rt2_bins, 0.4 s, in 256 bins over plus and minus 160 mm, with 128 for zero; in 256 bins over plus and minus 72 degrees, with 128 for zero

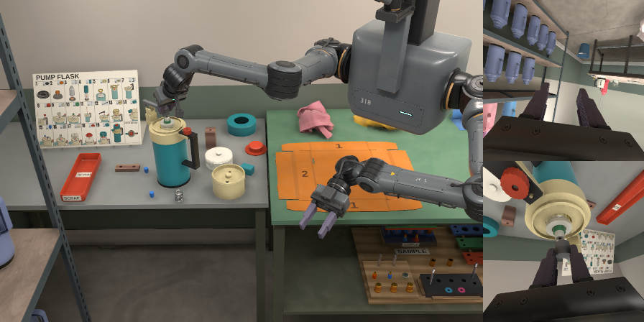R 432 -636 1038, -20 -58 -79, 94 -33 0, 25. L 537 20 924, 92 0 -39, 0 100 0, 49. Base. Camera 1463 543 1876, -63 -52 -57, -62 78 -3

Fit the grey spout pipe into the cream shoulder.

0 127 129 114 127 129 128 203 128 128 128 128 128 128 121 128 128 128
